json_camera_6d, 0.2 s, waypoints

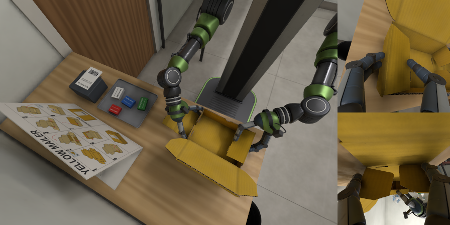R 111 57 674, 64 57 52, 45 -82 35, 126, tips 0 -80 143, 12 68 148, -12 84 141. L 295 120 607, -52 74 43, -83 -55 -6, 51, tips 0 38 145, 12 -27 147, -12 -33 146. Base. Camera 670, -5 -41 -91
{"right": {"position": [0.111, 0.057, 0.674], "rotation": [-0.623, -0.012, 0.782, 0.453, -0.820, 0.349], "gripper": 0.126, "thumb": [0.000, -0.080, 0.143], "index": [0.012, 0.068, 0.148], "middle": [-0.012, 0.084, 0.141]}, "left": {"position": [0.295, 0.120, 0.607], "rotation": [-0.193, 0.387, -0.902, -0.835, -0.548, -0.056], "gripper": 0.051, "thumb": [0.000, 0.038, 0.145], "index": [0.012, -0.027, 0.147], "middle": [-0.012, -0.033, 0.146]}, "base": [0.000, 0.000, 0.000]}

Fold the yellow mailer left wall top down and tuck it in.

{"right": {"position": [0.114, 0.059, 0.680], "rotation": [-0.639, 0.002, 0.769, 0.446, -0.813, 0.373], "gripper": 0.121, "thumb": [0.000, -0.072, 0.146], "index": [0.012, 0.069, 0.147], "middle": [-0.012, 0.068, 0.148]}, "left": {"position": [0.299, 0.121, 0.602], "rotation": [-0.122, 0.450, -0.885, -0.785, -0.589, -0.191], "gripper": 0.048, "thumb": [0.000, 0.036, 0.145], "index": [0.012, -0.026, 0.146], "middle": [-0.012, -0.031, 0.146]}, "base": [0.000, 0.000, 0.000]}
